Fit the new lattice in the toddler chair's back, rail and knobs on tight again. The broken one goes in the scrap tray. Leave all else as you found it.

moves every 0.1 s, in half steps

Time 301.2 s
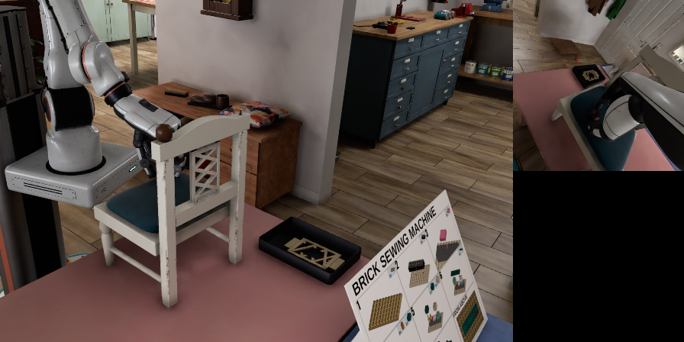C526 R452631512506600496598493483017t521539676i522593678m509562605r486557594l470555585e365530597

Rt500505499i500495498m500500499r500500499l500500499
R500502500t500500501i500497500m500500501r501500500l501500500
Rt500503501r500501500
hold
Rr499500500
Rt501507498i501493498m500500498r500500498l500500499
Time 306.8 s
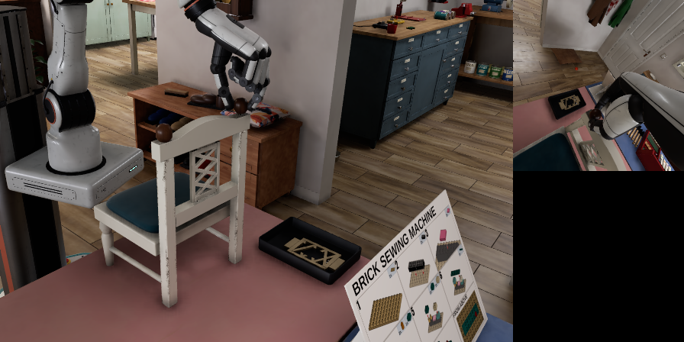C526 R497580496500600500600500491011t522543676i522589678m510564589r486561579l469560572e390531566

R499502501
R497502503
Rt501514496
R499498501
hold
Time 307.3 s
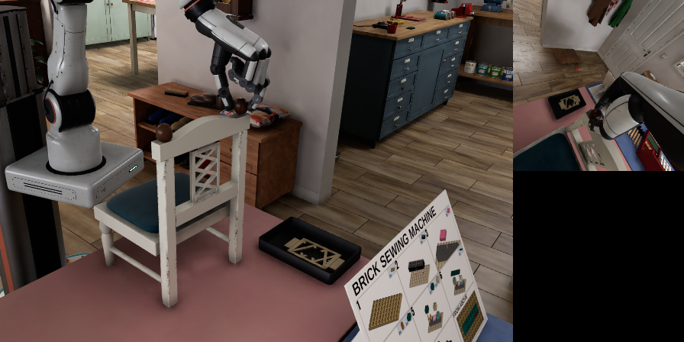C526 R497581496500600500600500491011t522544676i522589678m510564589r486561579l469560572e390531566

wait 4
Rt501510498i501490498
Rt500503499i500497499
Rt500499500i500501500
Rt500499500i500501500
Rt500498500i500502500
Rt500498500i500502500
Rt500496500i500504500
Rm500500503r500499502l500499502
Rt500497500i500503500m500498509r500495505l502496504
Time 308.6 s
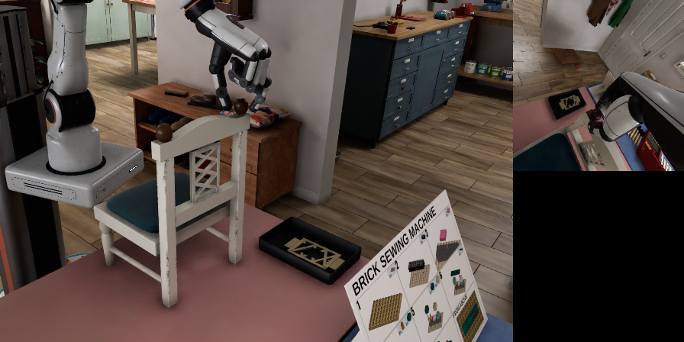C526 R497581496500600500600500491020t521538676i522595678m510564591r486560581l468559573e390531566

Rm499497511r500499507l501498506
Ri500501500m499497507r500499505l502497506
R498496504m500499505r500500503l500499508
R498494507m500500503r499501505
Rm500500503r499501505
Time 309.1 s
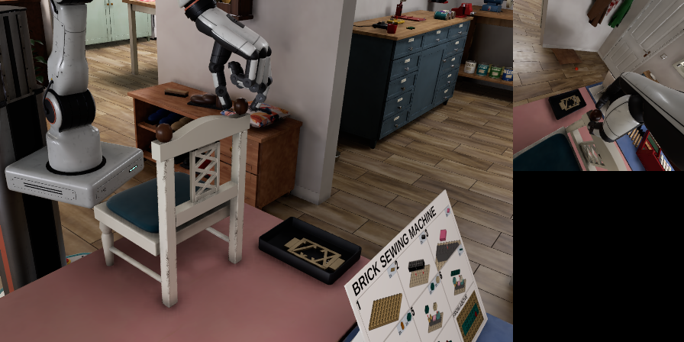C526 R497580497500600500600500491020t521537676i522597678m509560602r486558588l469555583e390531566

Rm500501503r500500503l501500502
Rr500499502l501500501
hold
Rt500502500i499497500m499501502r500499502
Rt500504500i500495500
Ri500495500
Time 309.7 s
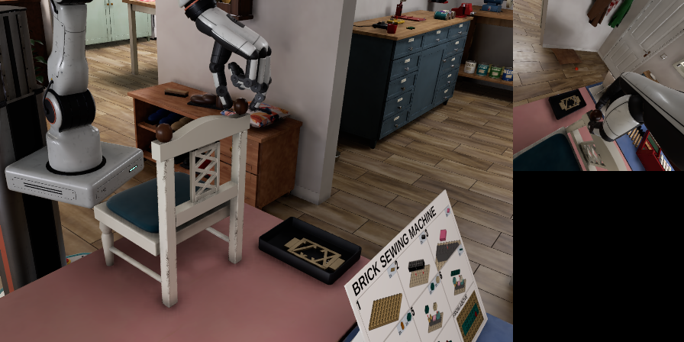C526 R497580497500600500600500491018t521539676i521595678m509561605r486558593l470555585e390531566

Rt500503500i500495500
Rt500503500i500495500
Rt500503500i500495500
Rt500503500i500499499
Rt500501500i500496499m500500499
Rt500503499i500493498m500500496r500500497l501501497
Rr500500496l501501496
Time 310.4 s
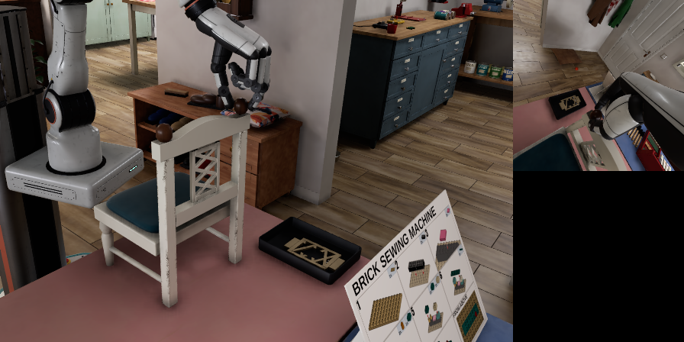C526 R497580497500600500600500491012t521542677i522590678m509562604r486558593l470555584e390531566

Rt500504499i501494499m500500495r500500496
Rm500500495r500500496l501501496
Rr500500496
Rm500500496r500501496l500501497
Rm500500496r500501497l500501497
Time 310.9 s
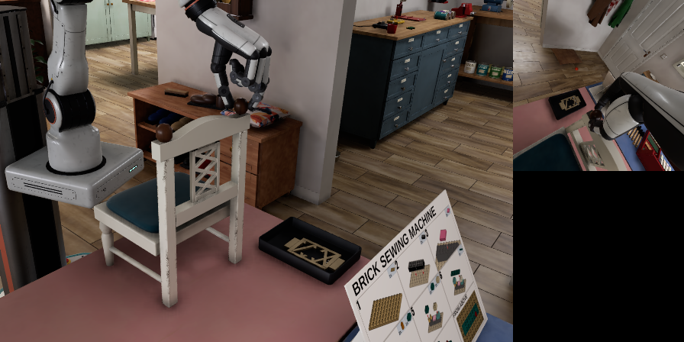C526 R497580497500600500600500491012t521542676i522589679m509562598r486558586l470557578e390531566

hold
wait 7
Ri500496499m500500501r500500501l500500501
Rt500497500i500503500m500500503r500500503l500500502
Rt500495500i501505500m500500504r500499504l500499503
Rt494496500i506503500m500500504r500499504l501499503
